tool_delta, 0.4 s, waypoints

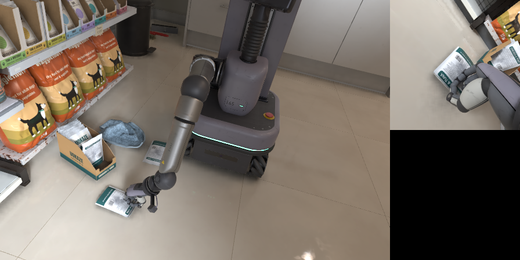R -90 821 613, 0 100 0, -95 0 30, 0, tips 14 35 90, 16 43 92, 6 38 53, -9 36 47. Camera 829, 9 59 80, 99 -16 0

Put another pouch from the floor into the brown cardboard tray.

R500500501500500500527t498476502i497523499m500499509r501498506
